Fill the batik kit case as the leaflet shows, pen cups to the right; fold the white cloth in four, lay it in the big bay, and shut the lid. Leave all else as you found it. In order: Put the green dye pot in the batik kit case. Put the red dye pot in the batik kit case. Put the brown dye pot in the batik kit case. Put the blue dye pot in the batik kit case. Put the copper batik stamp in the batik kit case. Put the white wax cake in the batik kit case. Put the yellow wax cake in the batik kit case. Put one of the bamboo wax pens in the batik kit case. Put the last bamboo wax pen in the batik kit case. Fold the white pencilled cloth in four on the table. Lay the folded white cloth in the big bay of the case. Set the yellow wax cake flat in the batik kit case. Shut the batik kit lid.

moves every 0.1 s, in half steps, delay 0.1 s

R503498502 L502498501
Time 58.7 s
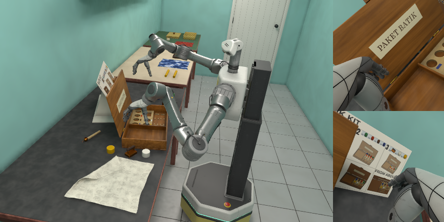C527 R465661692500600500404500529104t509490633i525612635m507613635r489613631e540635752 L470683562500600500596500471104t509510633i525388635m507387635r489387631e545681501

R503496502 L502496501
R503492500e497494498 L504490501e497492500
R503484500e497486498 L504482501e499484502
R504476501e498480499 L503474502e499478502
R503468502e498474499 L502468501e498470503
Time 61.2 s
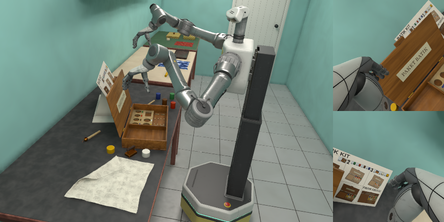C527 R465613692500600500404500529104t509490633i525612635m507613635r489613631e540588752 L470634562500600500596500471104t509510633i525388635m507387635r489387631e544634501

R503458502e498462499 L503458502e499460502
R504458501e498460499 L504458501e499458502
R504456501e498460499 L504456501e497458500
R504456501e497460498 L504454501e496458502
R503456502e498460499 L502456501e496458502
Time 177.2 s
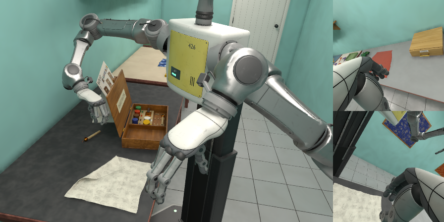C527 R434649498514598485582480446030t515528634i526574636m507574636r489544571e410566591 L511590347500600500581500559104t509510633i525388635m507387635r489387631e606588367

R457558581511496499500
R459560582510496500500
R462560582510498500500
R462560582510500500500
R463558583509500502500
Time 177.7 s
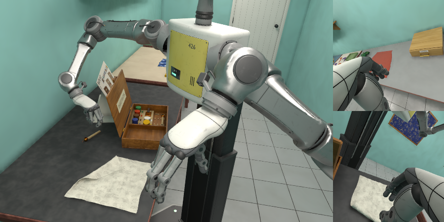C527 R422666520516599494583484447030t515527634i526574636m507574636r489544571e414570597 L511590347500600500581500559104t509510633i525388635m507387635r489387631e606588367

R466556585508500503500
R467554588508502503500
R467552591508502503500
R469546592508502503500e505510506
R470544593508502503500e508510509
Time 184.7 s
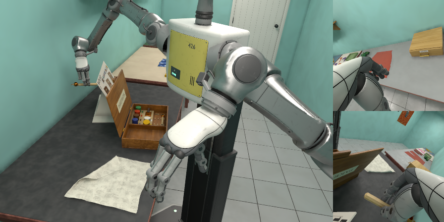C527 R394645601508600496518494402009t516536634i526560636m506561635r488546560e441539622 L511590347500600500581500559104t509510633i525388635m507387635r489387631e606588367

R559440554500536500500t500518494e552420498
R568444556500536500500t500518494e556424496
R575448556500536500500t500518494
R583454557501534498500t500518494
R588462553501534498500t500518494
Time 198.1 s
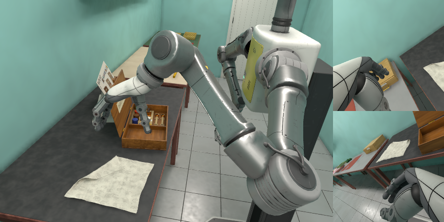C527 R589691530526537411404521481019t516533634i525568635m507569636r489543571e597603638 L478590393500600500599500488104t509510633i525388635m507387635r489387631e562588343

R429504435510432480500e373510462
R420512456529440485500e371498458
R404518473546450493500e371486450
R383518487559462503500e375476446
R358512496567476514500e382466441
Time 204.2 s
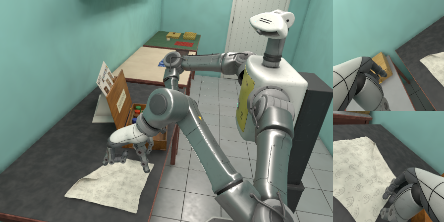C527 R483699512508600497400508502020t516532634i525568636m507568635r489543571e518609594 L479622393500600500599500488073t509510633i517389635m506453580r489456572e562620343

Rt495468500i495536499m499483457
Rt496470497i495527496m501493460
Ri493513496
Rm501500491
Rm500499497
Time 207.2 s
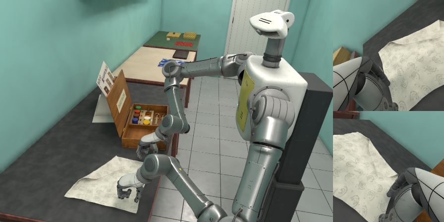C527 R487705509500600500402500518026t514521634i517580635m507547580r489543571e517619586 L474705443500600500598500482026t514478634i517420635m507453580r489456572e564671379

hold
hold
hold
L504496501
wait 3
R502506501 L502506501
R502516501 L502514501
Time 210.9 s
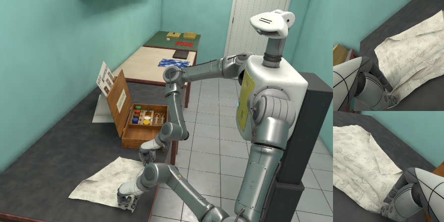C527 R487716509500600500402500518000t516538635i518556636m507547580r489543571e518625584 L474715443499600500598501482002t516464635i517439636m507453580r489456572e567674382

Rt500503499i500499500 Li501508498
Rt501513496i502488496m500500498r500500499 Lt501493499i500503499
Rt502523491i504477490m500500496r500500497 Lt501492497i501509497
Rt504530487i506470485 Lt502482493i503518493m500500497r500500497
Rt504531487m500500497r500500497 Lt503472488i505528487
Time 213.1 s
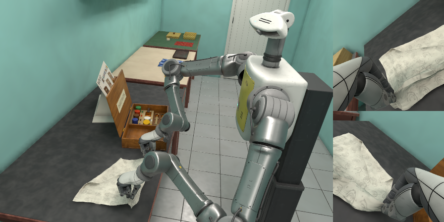C527 R487701510500600500402500518000t517540635i518554635m507549568r489547560e516616587 L474701443500600500598500482000t517460635i518445635m507452568r489454560e562671379

R492434504t504530487 L490436503t504469486e459476491
R488418506t504530487 L488418503t504469486
R487410507t504530487e495430513 L486408502t504469486
R487406507t504530487e496426512 L484404500t504469486
R486404505t504530487e498428509 L485404503t504469486
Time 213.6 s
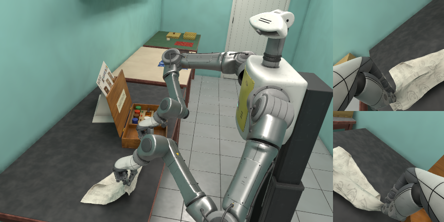C527 R483682511499600500402500518000t517540635i518554635m507549568r489547560e515604590 L470682443499600500598501482000t517460635i518445635m507452568r489454560e553665377

R486406505t504530487e501432511 L485406503t504469486
R485406506t504530487 L485404503t504469486
R488406506t504530487e507430511 L486406505t504469486
R488404506t504530487e509428507 L486404505t504469486
R489408504t504530487e512434507 L488408503t504469486e439450506
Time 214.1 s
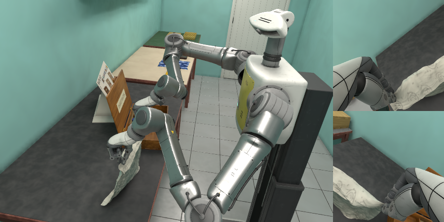C527 R479656512500600500402500518000t517540635i518554635m507549568r489547560e516584593 L466657444500600500598500482000t517460635i518445635m507452568r489454560e537654378

R489412504t504530487e513440505 L490410503t504469486e442422483
R489418504t504530487e513446505 L490416503t504469486e453400466
R492430504t504530487e510456503 L490430503t504469486e464400465
R489462504t504530487 L490462503t504469486e480434477
R488502503t504530487 L488502503t504469486
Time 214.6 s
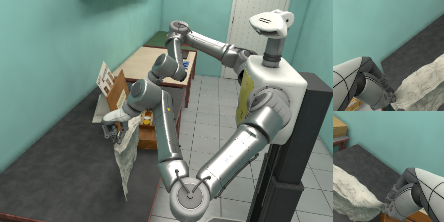C527 R476636513500600500402500518000t517540635i518554635m507549568r489547560e520568595 L462636444500600499598500482000t517460635i518445635m507452568r489454560e524633373

R481538505t504530487 L481536505t504469486
R472562506t504530487 L472562506t504469486
R463572509t504530487 L463572509t504469486
R453574511t504530487e488552496 L454572510t504469486
R447572512t504530487e487548487 L447570512t504469486
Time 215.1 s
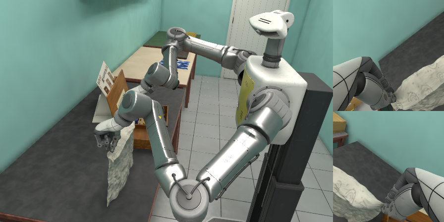C527 R466651514500600500402500518000t517540635i518554635m507549568r489547560e517579594 L452651446501600500598499482000t517460635i518445635m507452568r489454560e525637375

R442568513t504530487 L442568513t504469486e492540542
R438566515t504530487 L438568515t504469486
R435566515t504530487 L436568514t504469486
R436566514t504530487 L436564514t504469486
R438566515t504530487e488546473 L437564512t504469486
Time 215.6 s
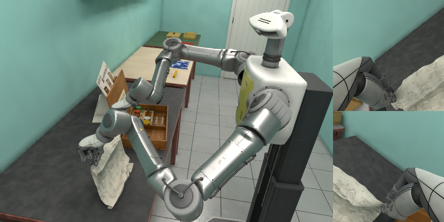C527 R450668517501600500402501518000t517540635i518554635m507549568r489547560e515589590 L437668448501600500598499482000t517460635i518445635m507452568r489454560e523644383

R441562514t504530487 L439562513t504469486
R443558511t504530487 L443558511t504469486
R454548510t504530487 L456546511t504469486
R471530508t504530487 L471530508t504469486
R486514505t504530487 L486514505t504469486
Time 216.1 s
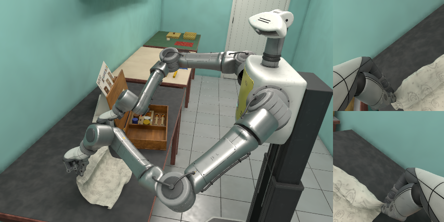C527 R434684520501600500402501518000t517540635i518554635m507549568r489547560e512602583 L421685451501600500598499482000t517460635i518445635m507452568r489454560e518647395

Rt504530487 Lt504469486
Rt504530487 Lt504469486
Rt504530487 Lt504469486
Rt504530487 Lt504469486
Rt504530487 Lt504469486
R502498501t504530487 L502498501t504469486
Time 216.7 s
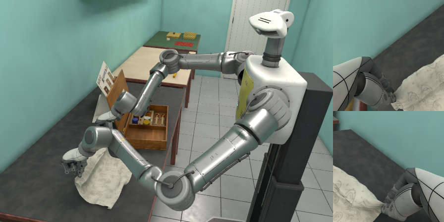C527 R434685520500600500402500518000t517540635i518554635m507549568r489547560e512603582 L420685452500600500598500482000t517460635i518445635m507452568r489454560e518647396

R504498501t504530487 L504498501t504469486
R514502498t504530487 L513502500t504469486
R525506497500502500500t504530487 L522506497500502500500t504469486
R546516490500504500500t504530487 L543516493500504500500t504469486
R565524485500506500500t504530487e505518506 L561524490500506500500t504469486
R576532483500506500500t504530487e507520508 L571532487500506500500t504469486
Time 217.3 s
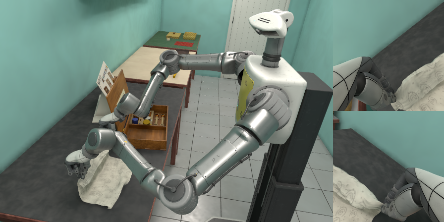C527 R439687519500600500402500520000t517540635i518554635m507549568r489547560e513604584 L425687451500600500598500481000t517460635i518445635m507452568r489454560e521649393

R578534485500504500500t504530487e506528505 L574536487500506500500t504469486
R575540485t504530487e507538501 L574540487t504469486
R574544484500502500500t504530487e508540499 L571544487t504469486
R571550484t504530487e508542496 L567548486t504469486
R564556486t504530487e509546492 L560554488t504469486
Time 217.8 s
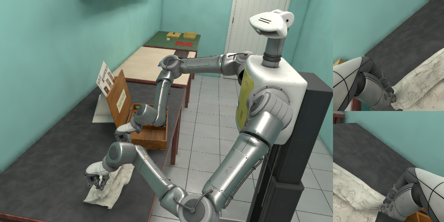C527 R459697514499600500403499523000t517540635i518554635m507549568r489547560e515612586 L444698447499600500597501477000t517460635i518445635m507452568r489454560e536657383

R543558490t504530487e509546489 L539556492t504469486
R520556498t504530487e508542486 L517554498t504469486
R506548502t504530487e506530489 L502544501t504469486
R500532503t504530487e505522491 L499528502t504469486
R499514502t504530487 L502512501t504469486
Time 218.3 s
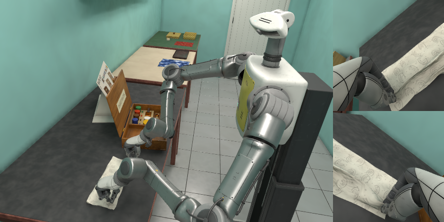C527 R468712512499600500403499523000t517540635i518554635m507549568r489547560e517623583 L453712445500600500597500477000t517460635i518445635m507452568r489454560e545664382

R503502500t504530487 Lt504469486
Rt504530487 Lt504469486
Rt504530487 L502502501t504469486
Rt504530487 Lt504469486
Rt504530487 L502500501t504469486
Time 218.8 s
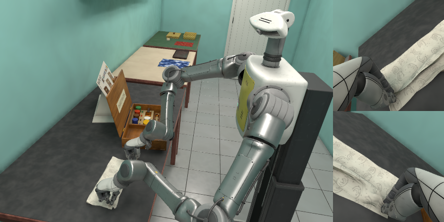C527 R468714512499600500403499523000t517540635i518554635m507549568r489547560e518625583 L453714445499600500597501477000t517460635i518445635m507452568r489454560e546664382

Rt504530487 Lt504469486
Rt504530487 Lt504469486
R500498503t504530487 Lt504469486
Rt504530487 Lt504469486
Rt504530487 Lt504469486
Rt504530487 Lt504469486
Rt503527488i505475487m500500501 Lt503472488i505525487r500500501
R503496500t500510495i501493496m500499505r500498504 L503498500t500489495i501506497m500501504r500501504
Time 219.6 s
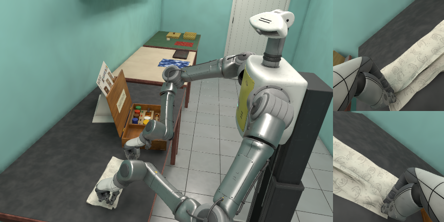C527 R468714512499600500403499523000t517540635i518554635m507549568r489547560e518624583 L452714445499600500597500477000t517460635i518445635m507452568r489454560e546664382

R503494500t498489499i499516500m500498509r500497507 L503494500t498511499i499482501m500501509r500501506
R502492501t497480500i498528501m500501508r500496508 L502494501t497520500i498475500m500499509r500503508
R502492501t496478500i498526500m500501505r500498507 L502492501t496522500i498471500m500500508r500502507
R502492501t498487501i499514500m500500502r500500505 L502492501t498512500i499486499m500501504r500501505
R502490501t500496500m500500502 L502490501i500497500m500501502
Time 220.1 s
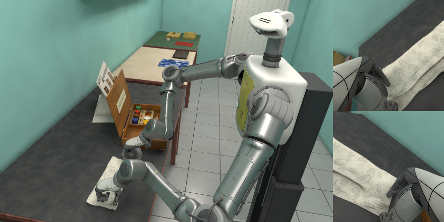C527 R468713512499600500403499523028t514521634i516581636m507548577r489543570e517624583 L453713445500600500597500477027t514479634i516418635m507452579r489457570e546664382

R502486501m500499503 L502484501i500502500
R503478500t500501500i500499500m500499502 L502476501t500499500
R502466501 L502464501
R502452501e491466505 L502452501
R503440502 L503438502
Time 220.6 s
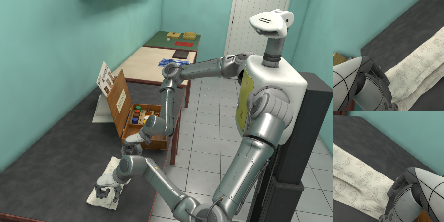C527 R468707512499600500403499523028t514520634i516581635m507547580r489543572e517621585 L452707445499600500597501477028t514480634i516419635m507453580r489457571e545662381

R504446501 L503444502
R503470502 L502470501
hold
hold
hold
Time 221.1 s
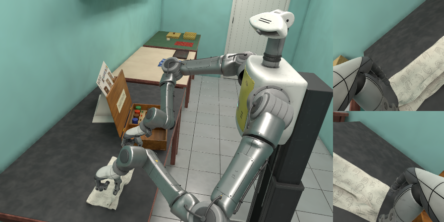C527 R468699512499600500403499523028t514520634i516581635m507547580r489543572e516614586 L452698445500600500597500477027t514480634i516419635m507453580r489457571e542659379

R498486499500498500500t500497500i500503500 L503486502500502500500t499504500i500496500
R492474497500494497500t499494500i500507500 L503476505500506500500t499507500i500493500
R475470490499486494500t499493500i500507500 L503474510500514500500t499507500
R452474483501476493500e487464485 L502480517498522499500i500496500e477474490
R437486476500468490500e483466474 L503488522498528499500e476472492
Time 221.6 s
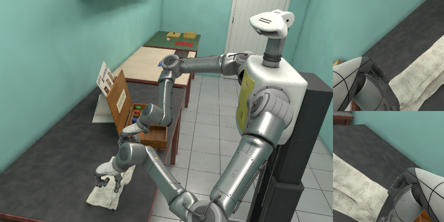C527 R464694510502600500401502516037t513514634i516588635m507547580r489543572e515611586 L453694446500600500595500470037t513486634i516412635m507453580r489457571e541657378

R433500473500466490500e483478464 L503498525498532499500
R435504472499464492500e484486459 L503504525500534500500
R438504472499464492500 L504508524501534498500
R445504473498464493500 L505510526501534498500
R450504473497464495500 L503512525500534500500
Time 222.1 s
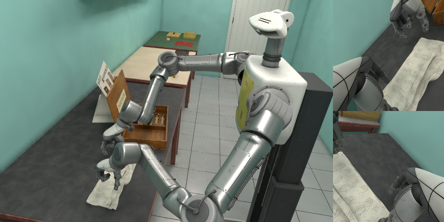C527 R445695502513599503403513480039t512513634i516589635m507547580r489543572e509604574 L453696453501600499580499439039t512487634i516411635m507453580r489457571e535650376

R457504474495462496500 L503512525500534500500
R466500476494462498500 L505510526500534500500
R476500479494464501500 L507506523500534500500
R485502483496464502500 L510502520499532502500
R493502489498464503500e497504472 L511500519499532502500
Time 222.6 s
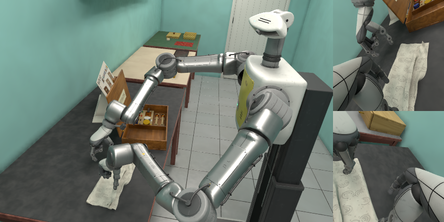C527 R436696495514599504417514447039t512513634i516589635m507547580r489543572e507603564 L454699459499600498556498417039t512487634i516411635m507453580r489457571e529645377

R502502491496464505500 L510498516500534500500
R504502495498462506500 L510498513502534501500
R508504496498462506500 L510498513500534503500
R511504499496464505500 L510500513499534502500
R514506501496464505500 L512500514500534500500
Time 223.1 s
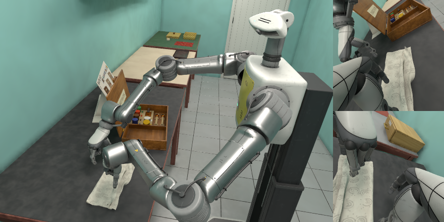C527 R436697493508600505440509421039t512513634i516589635m507547580r489543572e508607563 L456699463497600498527499404039t512487634i516411635m507453580r489457571e524639378

R516506500495464506500 L512500517502534501500
R515506497495462506500 L511502519502534501500
R515508491495462506500 L513506525500534500500
R514512483495464506500 L513510533499532502500
R509518469496468505500 L514514544500528503500
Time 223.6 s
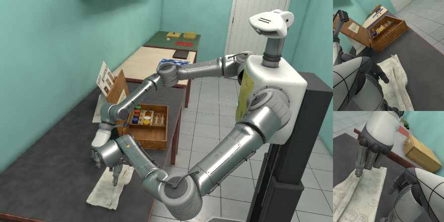C527 R438700491502600502467503406039t512513634i516589635m507547580r489543572e509614563 L459701468496600500498500400039t512487634i516411635m507453580r489457571e520638382

R505522458496472502500 L515516552502522501500
R504520460497482500500 L510514543500514500500
R504514472499492502500 L508510529
R503502487 L506504515
hold
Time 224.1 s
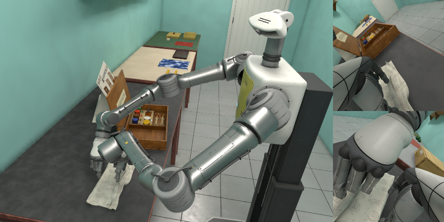C527 R438705482500600500484500401039t512513634i516589635m507547580r489543572e511623548 L461705478495600501484500401039t512487634i516411635m507453580r489457571e516641391

hold
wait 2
L502498501
R506496502
R509494502
hold
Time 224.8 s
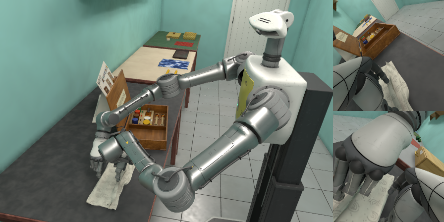C527 R438705482500600500484500401039t512513634i516589635m507547580r489543572e511623548 L461705478495600501484500401039t512487634i516411635m507453580r489457571e516641391

hold
hold
R503504502 L502506501
R505514504 L502516501
R506528502 L502528501500502500500
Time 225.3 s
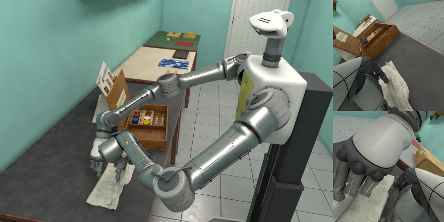C527 R438705482500600500484500401039t512513634i516589635m507547580r489543572e511623548 L461706478495600501484500401039t512487634i516411635m507453580r489457571e516641391

R506536502500502500500 L502536501
R506534502 L503536500
R505526504 L503528500
R506518502 L503518502
R509510502 L503512502
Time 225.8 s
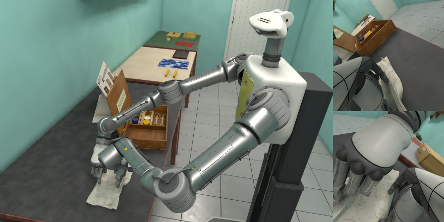C527 R438714482500600499483499401039t512513634i516589635m507547580r489543572e513628538 L461714478495600501483500401039t512487634i516411635m507453580r489457571e517645394

R510502503
Rt500501500 L502504501
hold
Rt500501500
Ri500498500 Lt500497500i500502500
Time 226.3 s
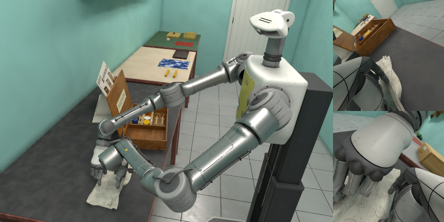C527 R438716482500600500483500401040t512512634i516589635m507547580r489543572e515628533 L461715478495600501483500401039t512488634i516412635m507453580r489457571e517645395

R508500503t500504500i500495500 Lt501494500i500505500
L502500501t501495500
Rt500503500i500495500 Lt500497500i500505500
Ri500495500 Lt500498500i500505500
Ri500495500 Li500505500
Rt500498500i501495500 Lt500498500i500505500
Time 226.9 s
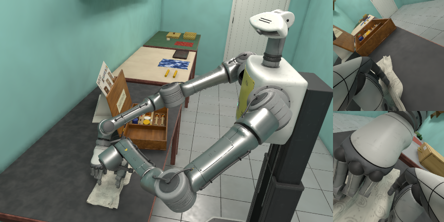C527 R438716482500600500483500401037t512513634i516585635m507547580r489543572e515628532 L461715478495600501483500401034t513485634i516417635m507453580r489457571e517645395

Ri501495500 Lt500497500i500505500
Ri501495500 Lt500496500i500505500
Rt500499500i500495500 L503502500t501496500i500505500
Ri500495500 Lt501496500i500505500
Ri500494500 Lt501495500i500505500
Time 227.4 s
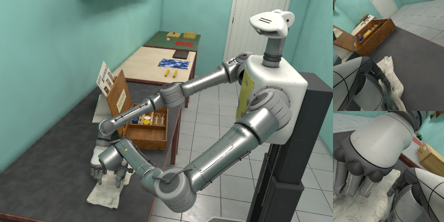C527 R438716481500600500483500401036t512511634i516581636m507547580r489543572e515628532 L461715478495600501483500401030t513484634i516422635m507453580r489457571e517645395

Ri500494500 Li500506500
Ri500494500 Lt501495500i501506500
Ri500493499 Lt501495500i501506500
Ri500493499 Lt501495500i501507500
Ri500493500 Lt501495500i501507499
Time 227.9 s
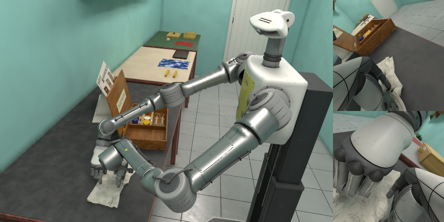C527 R438716481500600499483499401033t512512634i516574635m507547580r489543572e515629532 L460715478495600501483500401022t514479634i516429636m507453580r489457571e517645395

L503504500t501495500i501508499
Ri501495500 Lt501495500i501507499
Ri501493499 Lt501495500i500505500
Lt501494500i500504500
Ri501494500 Lt501493500i500505500
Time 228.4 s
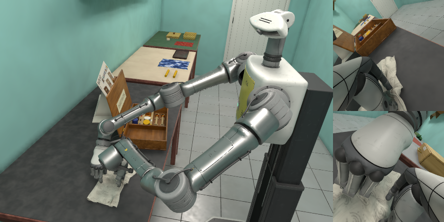C527 R438716481500600499483499401030t512511634i517569636m507547580r489543572e515629532 L460715478495600501483500401015t514476634i517437635m507453580r489457571e517645395

Ri500496500 Lt501493500i500505500
Ri500496500 Lt501492500i501506500
Ri501494500 Lt501492499i501506499
Lt500497499i501507498
Ri501494500 Lt501491498i501507498
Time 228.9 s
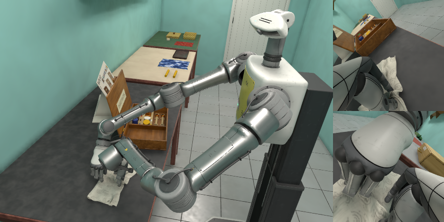C527 R438716481500600499483499401028t512511634i517563636m507547580r489543572e515628532 L460715478494600501483500401008t515471635i518442636m507453580r489457571e517645395

Ri501493499 Lt502480495i503515494m500500497r500500498
Rt501504500i501495499 Lt504470490i505524488r500500497
Rt502516499i502487495m500500499r500500498 Lt503471489i504525487m500500496r500500497
Rt502526496i503479490m500500496r500500497 Lt503472489m500500497r500500497
R509498505t503533493i505474486r500500497 Lt503472489m500500497r500500497
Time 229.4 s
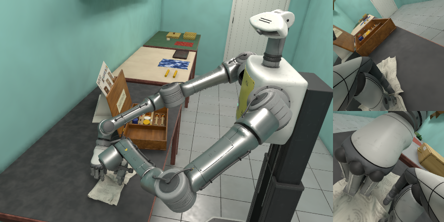C527 R438716482500600500483500401020t513515634i519554635m507547580r489544571e515629532 L460715478495600501483500401000t516465634i519449634m507453577r489457568e517645395

Rt502526494i503482491m500500497r500500497 Lt503471489i505525486m500500497r500500497
Rt501521495i503484492m500500497r500500497 Lt503470489i505526486m500500497r500499497
Rt501523494i503483491m500500497r500500497 Lt503470489m500500497r500499497
Rt503527492i504483489m500500497r500500497 Lt503470489m500500497r500499497
Rt503529491i504483489m500500497r500501497 Lt504469488i506527485m500500497r500499497
